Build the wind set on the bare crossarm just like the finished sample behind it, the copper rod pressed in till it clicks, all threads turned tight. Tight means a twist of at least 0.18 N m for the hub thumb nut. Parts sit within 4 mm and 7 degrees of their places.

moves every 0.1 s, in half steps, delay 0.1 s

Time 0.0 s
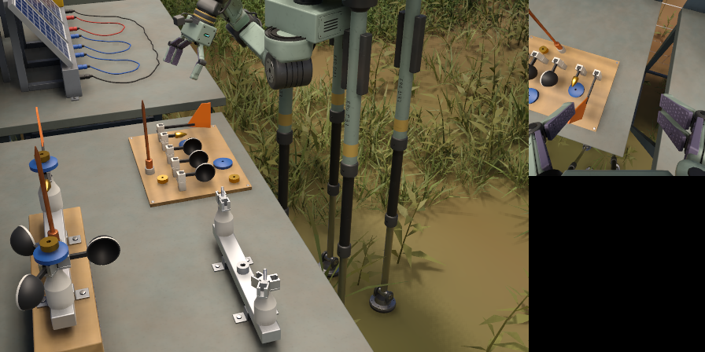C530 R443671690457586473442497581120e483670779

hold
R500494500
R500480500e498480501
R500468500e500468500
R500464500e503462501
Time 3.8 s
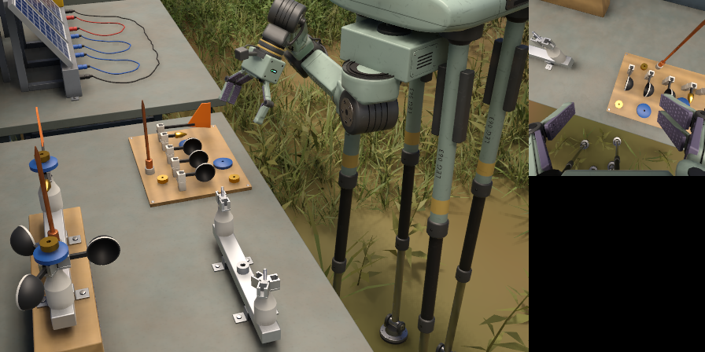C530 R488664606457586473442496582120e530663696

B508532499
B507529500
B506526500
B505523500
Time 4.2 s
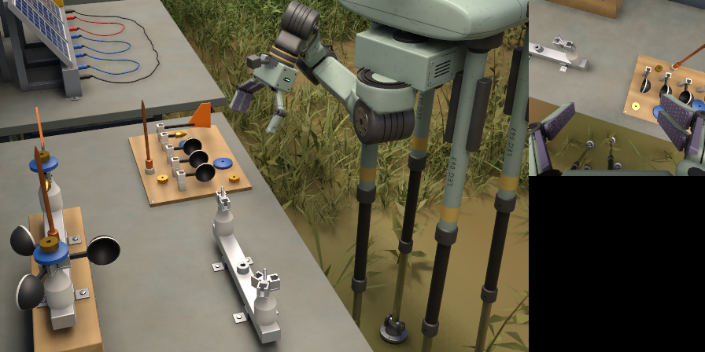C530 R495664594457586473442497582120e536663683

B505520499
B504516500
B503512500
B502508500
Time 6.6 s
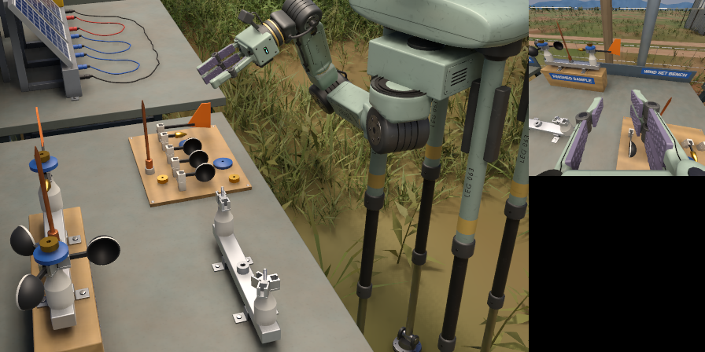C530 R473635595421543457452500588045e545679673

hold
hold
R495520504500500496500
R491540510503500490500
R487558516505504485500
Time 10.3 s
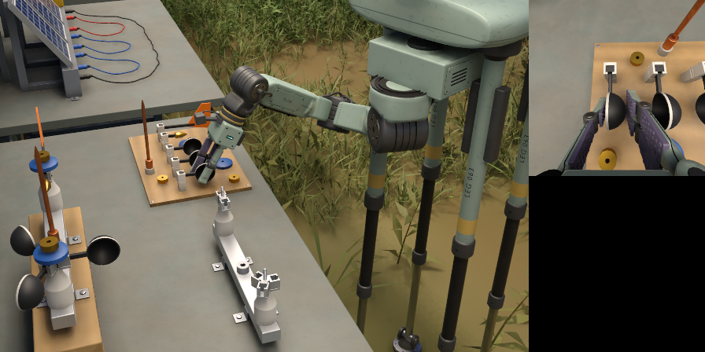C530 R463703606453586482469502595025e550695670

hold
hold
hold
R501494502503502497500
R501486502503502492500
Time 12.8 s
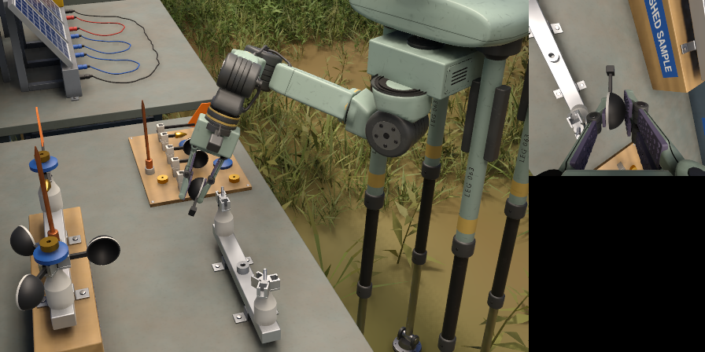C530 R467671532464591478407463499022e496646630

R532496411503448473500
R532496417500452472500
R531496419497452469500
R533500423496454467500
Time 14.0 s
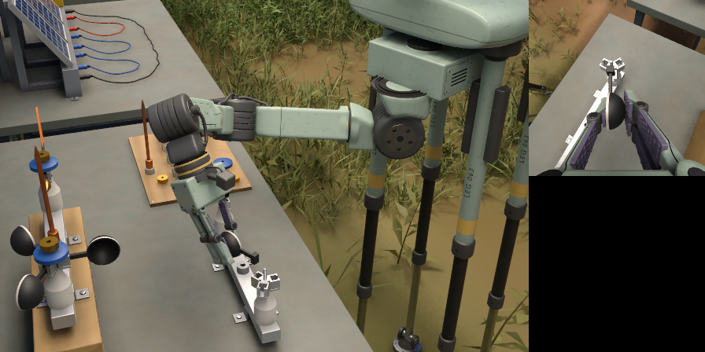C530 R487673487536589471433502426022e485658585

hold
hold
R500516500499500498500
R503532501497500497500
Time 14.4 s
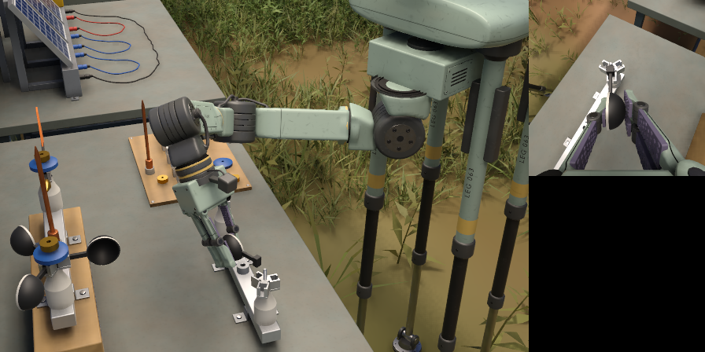C530 R487674487536588470433502425022e485658585

R503528501497500497500
R500516500
R500510500
R500512500
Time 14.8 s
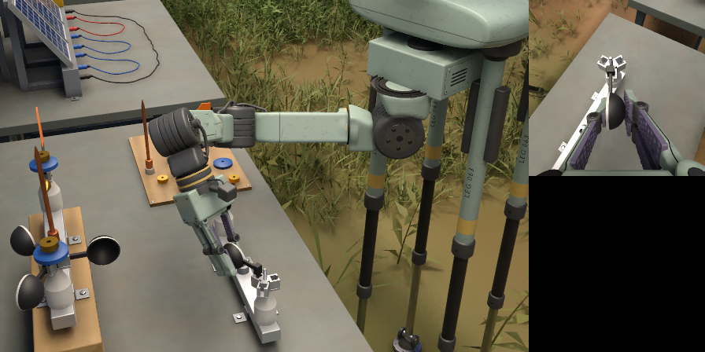C530 R487679487538587469434502425022e484663586

R500508500
hold
hold
R500508500
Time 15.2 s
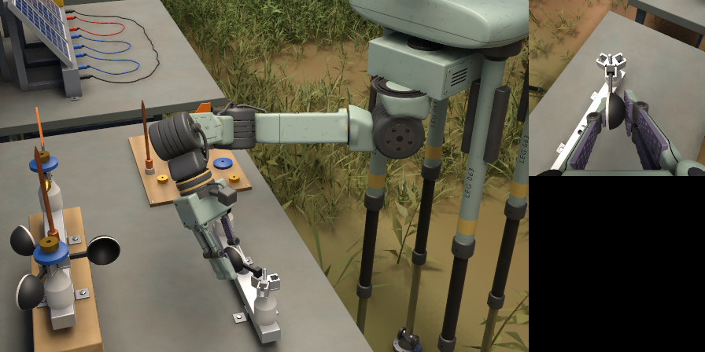C530 R487680487538587469433502425022e484663586

R499516498
R499518498
R499514498
hold
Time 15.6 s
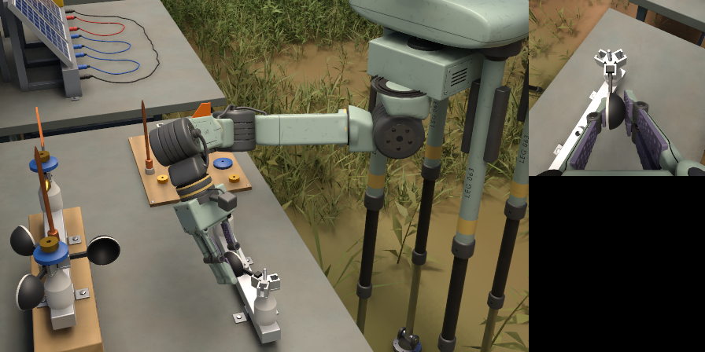C530 R488683487538587469434502425022e484665587

R498504501500500500518
hold
hold
hold
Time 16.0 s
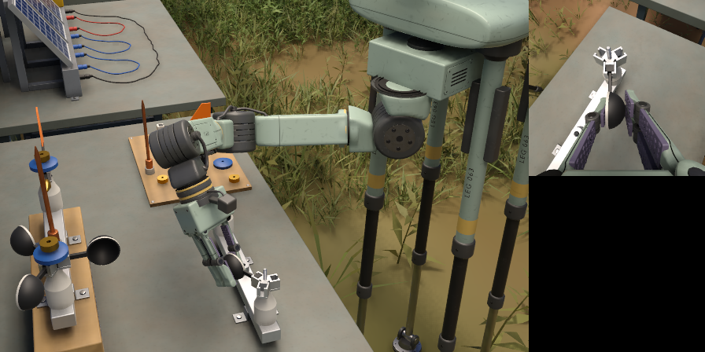C530 R487684487538587469434502425029e484666587

hold
hold
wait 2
R502476499
R500448500
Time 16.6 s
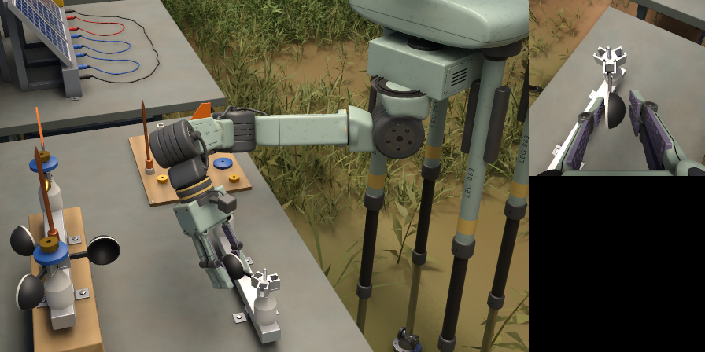C530 R487684487538587469434502425040e484666587

R498422507500502500500
R496416519503506501500
R489424549506518510500
R481440580512532521500e510430577
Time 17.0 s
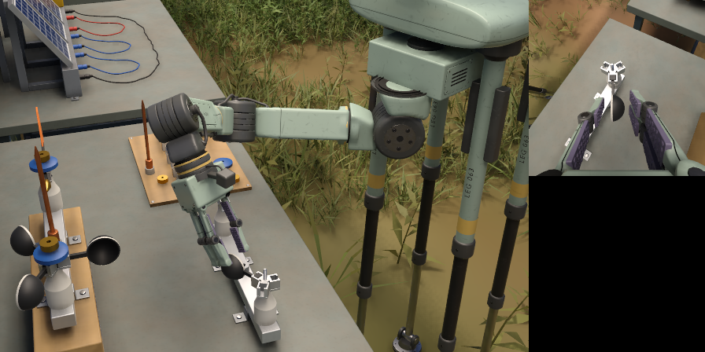C530 R487670488537587469432502426040e485657586

R476464595513542529500e520424608
R475482597513548534504e528432613
R477494597510548532500
R477500597507548534500
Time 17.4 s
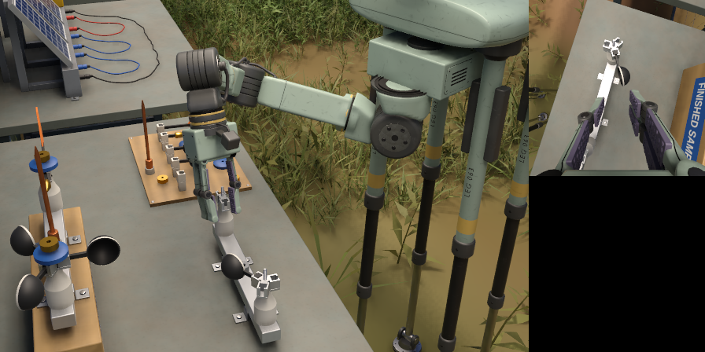C530 R483661507509595469415492449041e489643606

R476502599504550533500
R474504606501552530500
R474508611499554524500
R473512613497552520500
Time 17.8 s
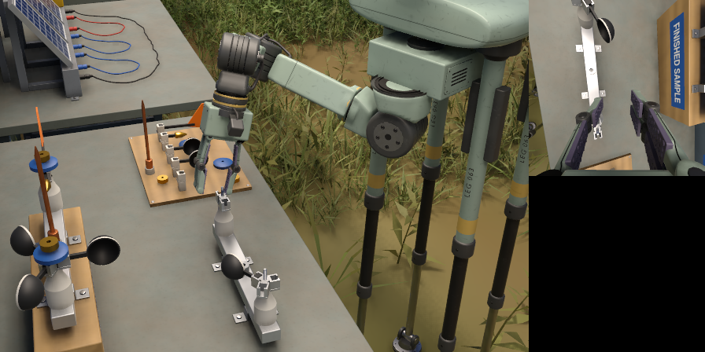C530 R477662528476594475406471482044e498636628

R475514613497550514500
R475518614494552507500
R476520612493550498500
R476522612492550490500
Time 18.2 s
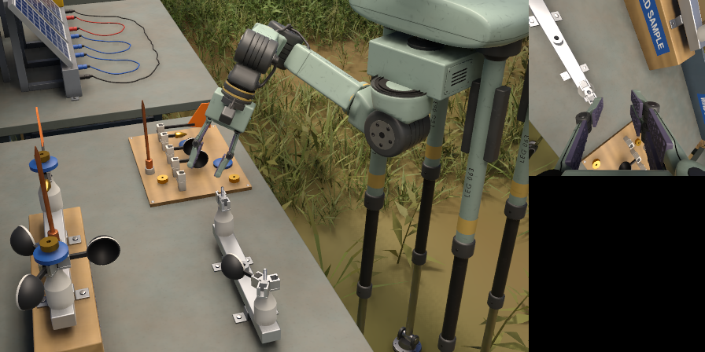C530 R472665552458589484410461519044e511637647

R478524611492548484500
R478526611490548480500
R478528611490550478500
R479528609489550476500
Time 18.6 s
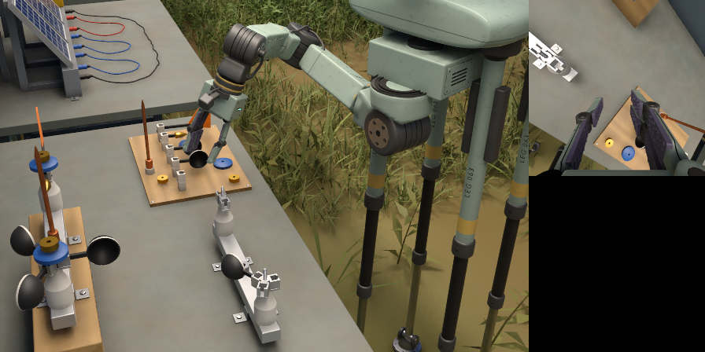C530 R467670576463593492420472553044e523643660

R478530611488550475500e549510533
R479532607489548476500e551494528
R479534607488548481500e549502526
R480536600490546485500
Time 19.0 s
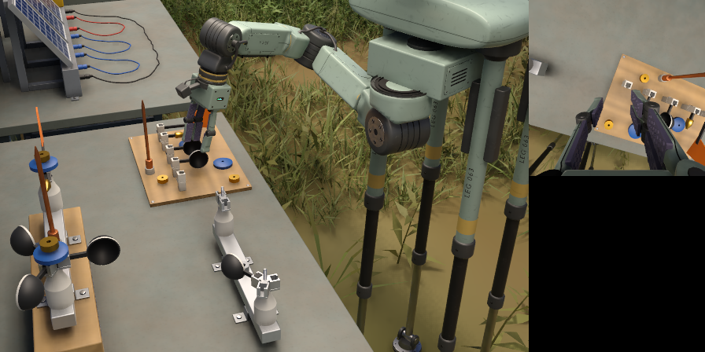C530 R463676599478597494441491580044e533645667

R483536590491538488500
R484536577493530494500
R488532554497518499500
R491528533
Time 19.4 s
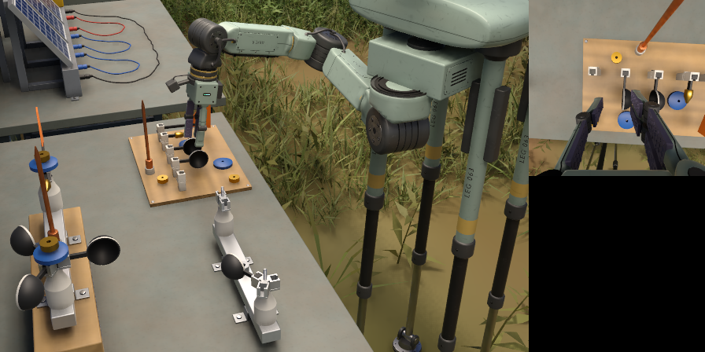C530 R459684619485599492466502594044e541650672

R497516514501502502500
R500506504
hold
hold
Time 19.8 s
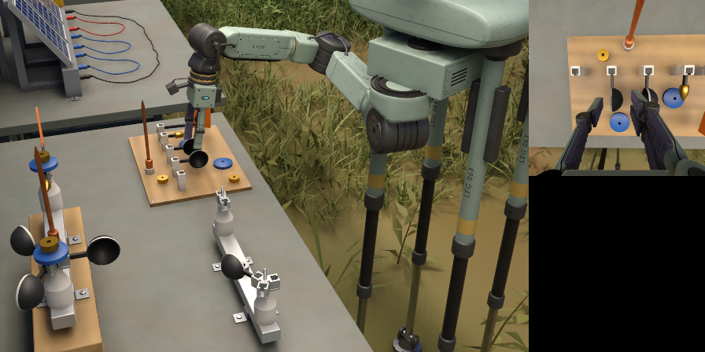C530 R458688623484598493469502595044e543652673

R500524500
R500546500502502499500
R500558500
R500552500500502500500
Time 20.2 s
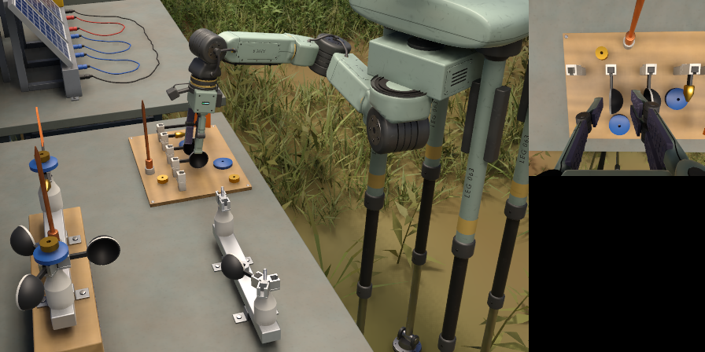C530 R458692623484598493470502595044e543654673

R500544500
R500532500
R500518500
R500508500
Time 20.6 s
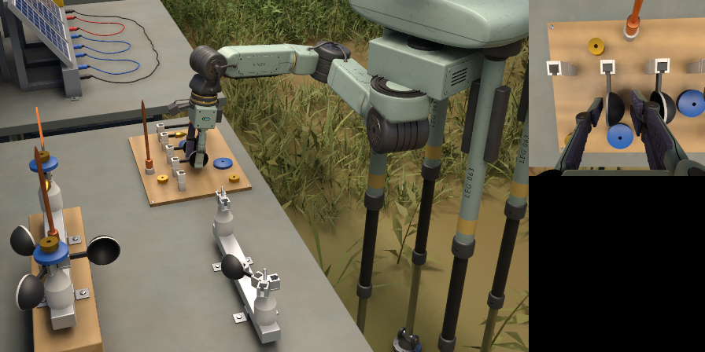C530 R458702623484598493470502596044e544659674

R500504500
hold
R499500498500500500475
hold
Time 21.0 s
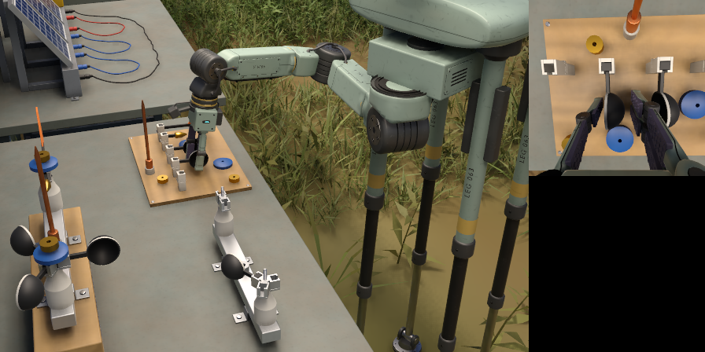C530 R458703623484598493470502596044e544659674

hold
hold
hold
hold
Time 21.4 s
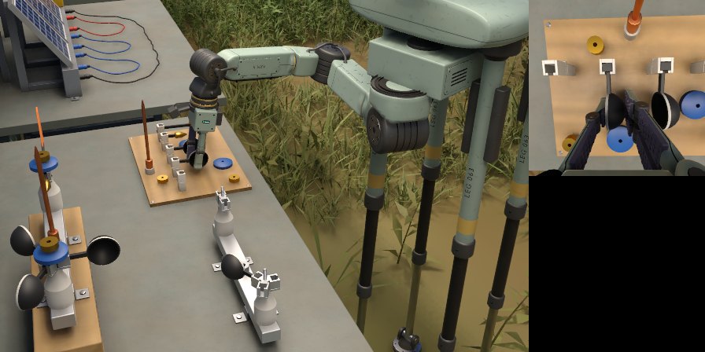C530 R458703623484598493470502596023e543659674

R501500502
R501500502500500500496
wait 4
R501494502500500496500
R501486502502500493500
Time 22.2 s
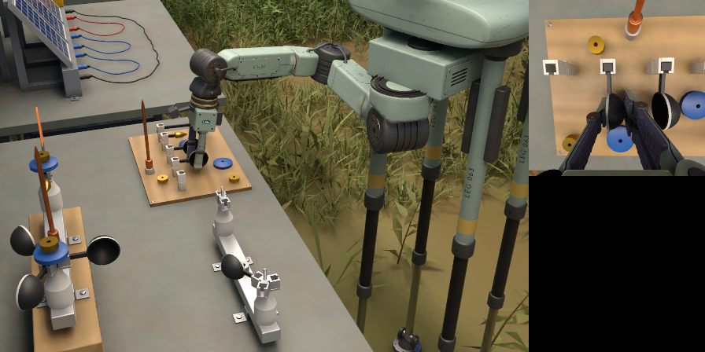C530 R458703623484598493470502595022e544659674

R501474502502502495500
R501464502
R501448497502500499500
R503436490503496501500
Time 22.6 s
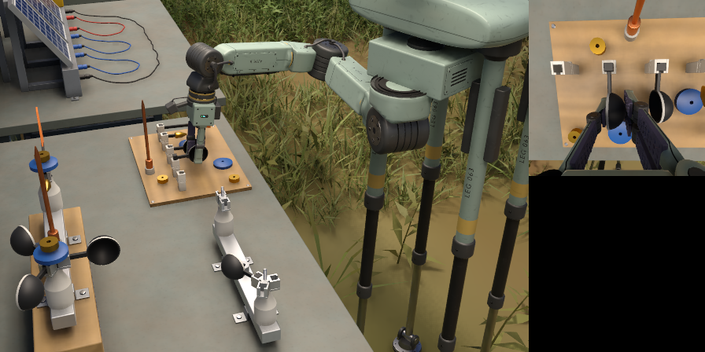C530 R458698623487599494470502595023e542656673

R509428462505482502500
R515430439508466505500
R517442427512452508500
R519456426512446510500
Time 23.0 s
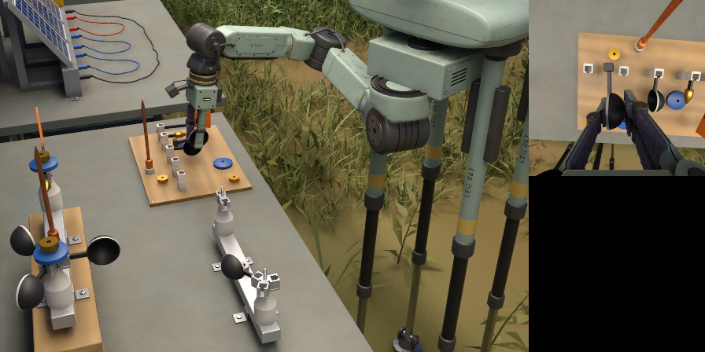C530 R460684616486599496458497591022e539648670

R518466425515442511500
R518470423516440513500
R516476425514442514500
R518478425513442512500
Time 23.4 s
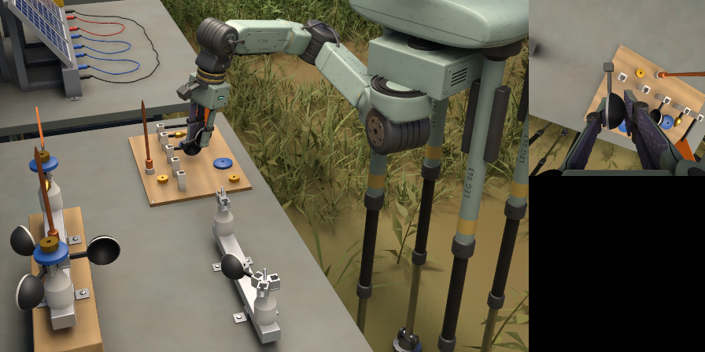C530 R464676600478598500426483565022e533642666

R519478422513442512500
R518480423513444512500
R519482422512442515500
R519482420512442515500
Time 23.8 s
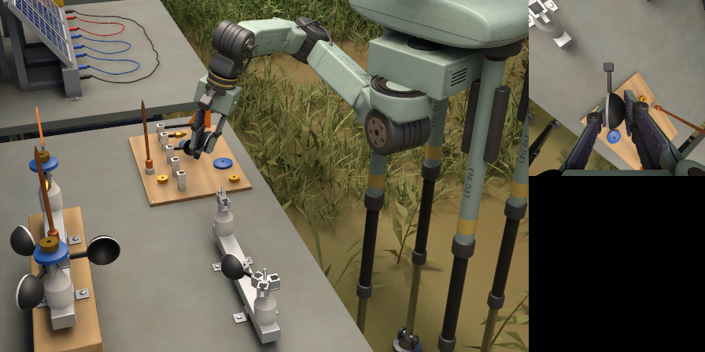C530 R468671584469595499408471527022e526639661

R519484420511442513500
R520486417511440511500
R521486419511442511500
R521488419513442512500
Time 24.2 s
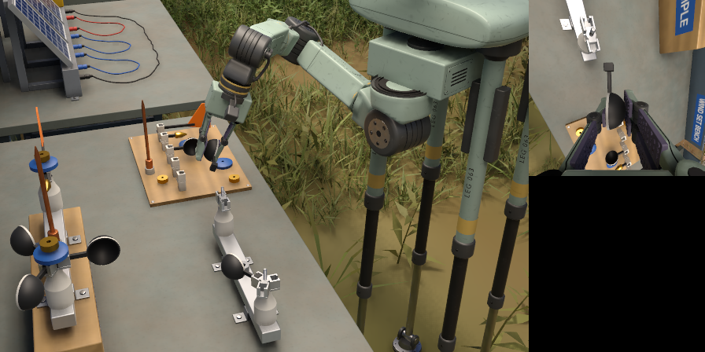C530 R472668566462592492409461483022e519637655

R520490417513442512500
R521490415512442510500
R522490417512442510500
R520490417514442508500
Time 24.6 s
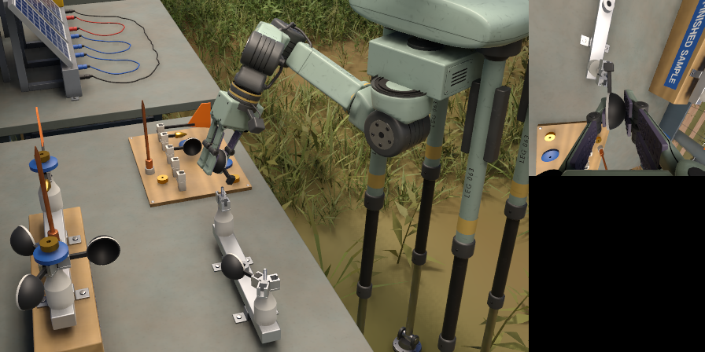C530 R476665549459590484429458444022e510635645

R521492415515440507500
R522494417515442507500
R522494417517442506500
R522494419519442504500
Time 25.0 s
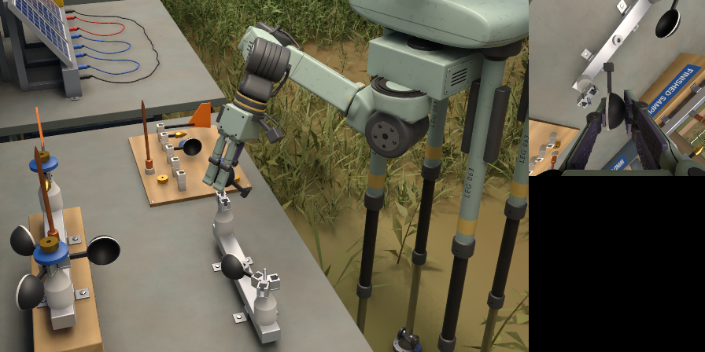C530 R481664531463590477462463415022e501633632

R522496419520442503500
R522498419522444502500
R521498421522444500500
R521498421523442498500
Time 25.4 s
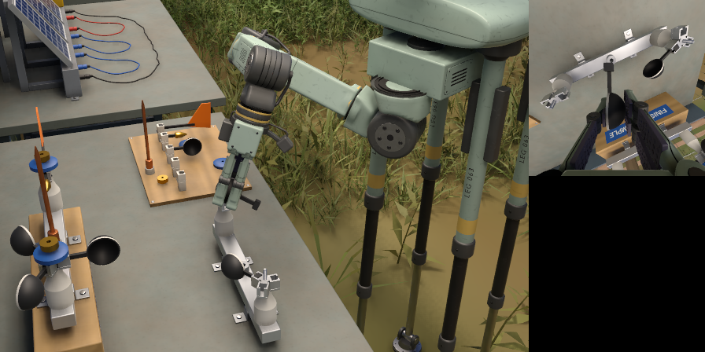C530 R485663514471593478501477403022e495630614

R522500423525442497500
R522502423525444497500
R522502423524444495500
R519504426523446493500
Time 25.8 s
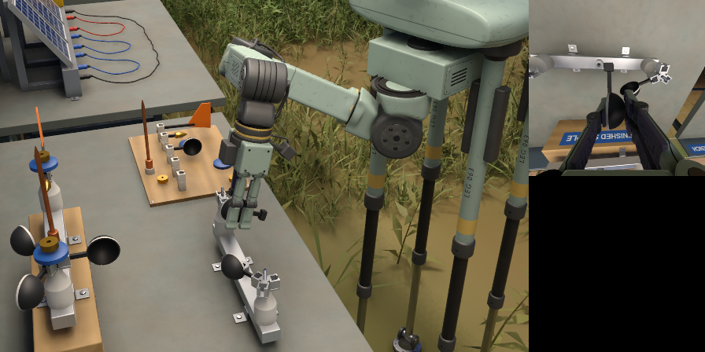C530 R490663497481597485541494409022e492629593

R520504428522446491500
R522506428524446491500
R520508428524444489500
R520512428521444488500
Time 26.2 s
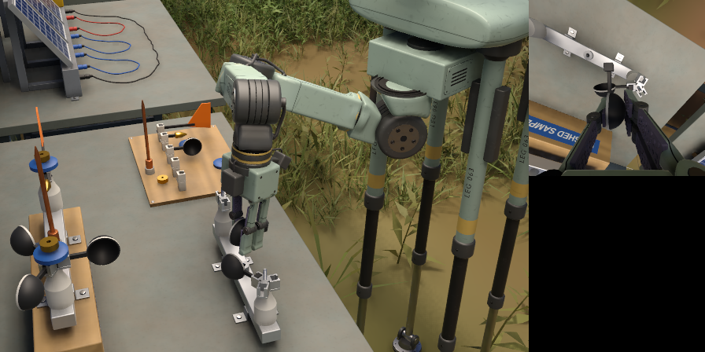C530 R494663482492600497573504432022e493630570

R521516426519444488500
R522520423517448489500
R518532431512460491500
R515542443505476496500
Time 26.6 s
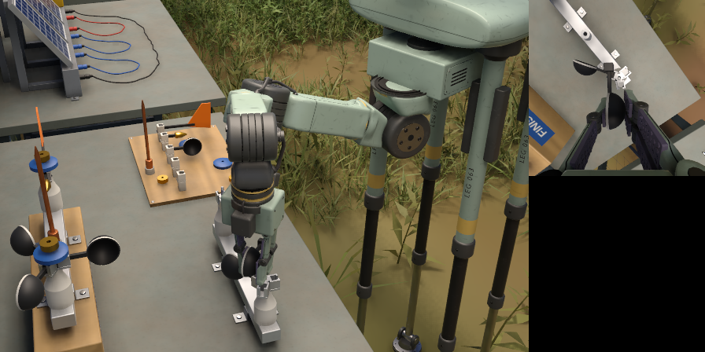C530 R499666466500599511594503467022e502633545

R508546465501488497500
R501540487
R497526499
hold
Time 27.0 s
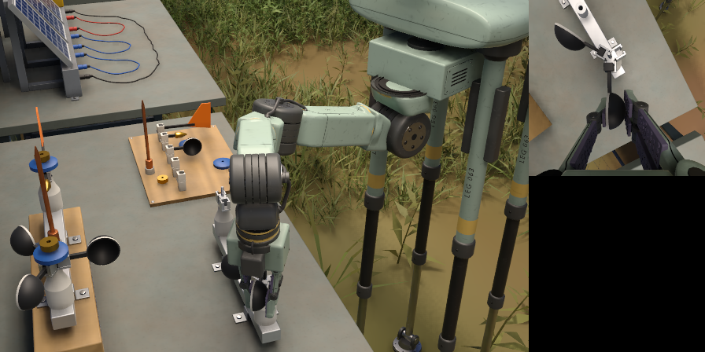C530 R501675458502599514598501479022e506638536

hold
hold
R501506504507500502500
R502512506511500502500
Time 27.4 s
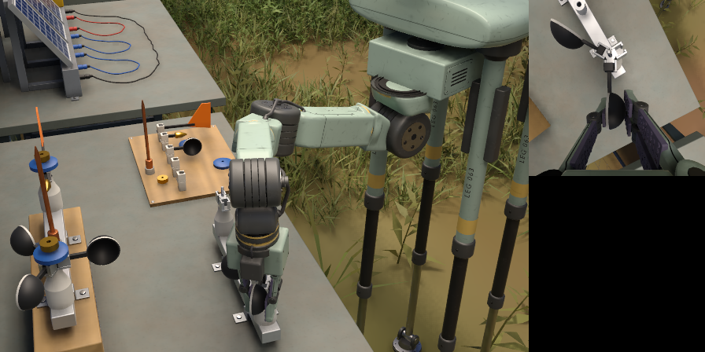C530 R501676458502599514598501478022e506638537

R503514503e509492490
R501512502e503486501
R501510502e497496503
R500510500e496504501
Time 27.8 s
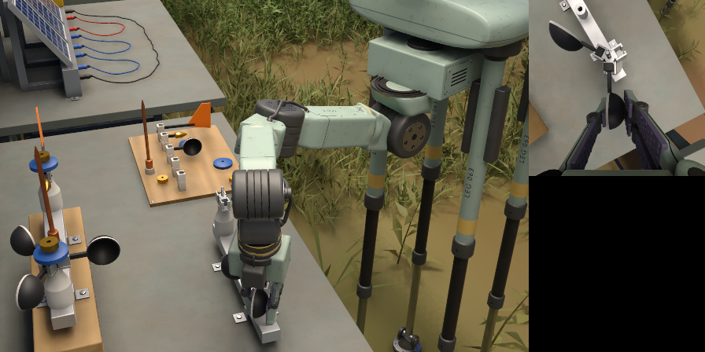C530 R501679459501598519598504479022e507637535

R500508500
hold
hold
R500508500
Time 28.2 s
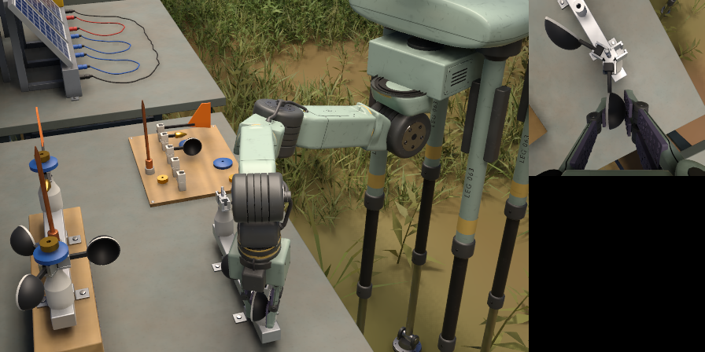C530 R501680459501598519598503479022e507638536

R500516500502502499500
R500518500
R500514500
R500508500
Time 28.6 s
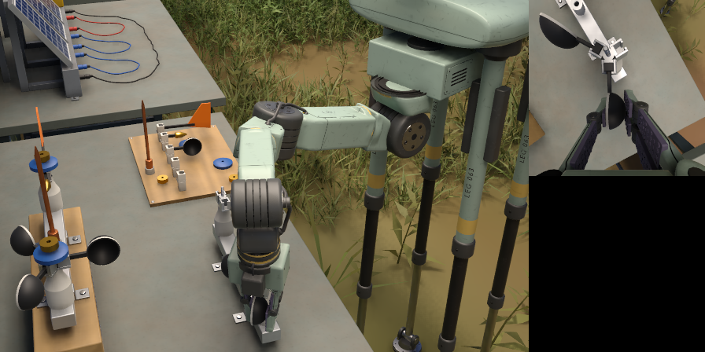C530 R501683459501598520597503478022e506639535

R500504500500500500518
hold
hold
hold
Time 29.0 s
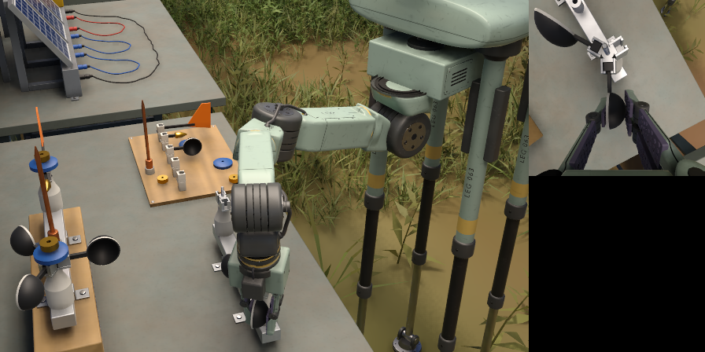C530 R501684459501598520597503478027e506640536

hold
hold
hold
hold
R500476500
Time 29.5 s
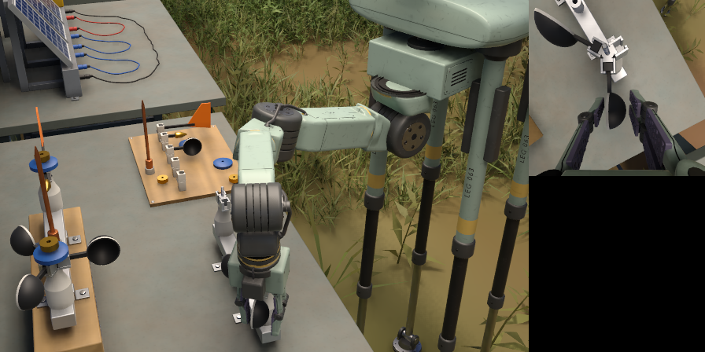C530 R501684459501598520597503478040e506640536

R501450502
R498428511498502501500
R494424528499506503500
R482436558493520509500
